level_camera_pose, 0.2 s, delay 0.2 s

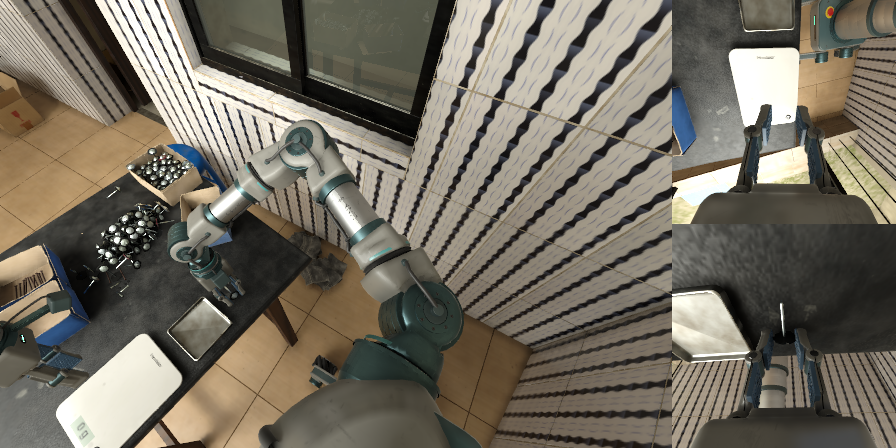R -262 767 265, 21 96 -18, 66 0 75, 27. L -447 574 66, 20 98 -8, 72 -20 -67, 30. Base. Camera 792, 0 85 53, 100 0 0
R434692316521596482566500575027 L388644267520598492572480433030 B500500500

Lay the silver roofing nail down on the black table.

R435692316521596482566500575022 L388644267520598492572480434030
